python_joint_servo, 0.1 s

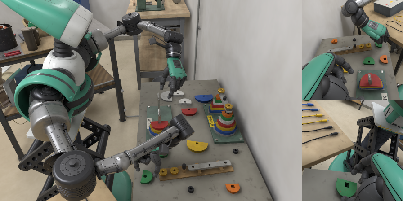R joints 79 63 -73 102 110 -115 -108, 370 -297 863, -9 -18 -98, -92 40 1, 32, tips 15 14 124, 15 79 125, 6 43 75, -10 40 66, -21 39 59. L joints 116 37 -96 98 126 -60 -3, 451 -17 1010, -36 -10 -93, -41 91 6, 35, tips 15 -12 125, 15 -81 125, 6 -43 73, -10 -40 65, -21 -39 58. Torso joints 198. Base. Camera 423 -851 1531, -3 83 -56, 100 1 -5
right.servo_j([1.372, 1.098, -1.280, 1.785, 1.920, -2.007, -1.887])
right.gripper.move(0.032)
right.move_thumb(0.015, 0.014, 0.124)
right.move_index(0.015, 0.079, 0.125)
right.move_middle(0.006, 0.043, 0.075)
right.move_ring(-0.010, 0.040, 0.066)
right.move_little(-0.021, 0.039, 0.059)
left.servo_j([2.030, 0.652, -1.679, 1.717, 2.202, -1.040, -0.056])
left.gripper.move(0.035)
left.move_thumb(0.015, -0.012, 0.125)
left.move_index(0.015, -0.081, 0.125)
left.move_middle(0.006, -0.043, 0.073)
left.move_ring(-0.010, -0.040, 0.065)
left.move_little(-0.021, -0.039, 0.058)
torso.move(0.198)
base.move(0.000, 0.000, 0.000)

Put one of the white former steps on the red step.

right.servo_j([1.366, 1.093, -1.284, 1.778, 1.914, -2.004, -1.893])
right.move_middle(0.006, 0.043, 0.074)
left.servo_j([2.137, 0.828, -1.775, 1.890, 2.037, -0.910, 0.311])
left.move_index(0.015, -0.082, 0.126)
left.move_little(-0.021, -0.039, 0.059)
torso.move(0.200)
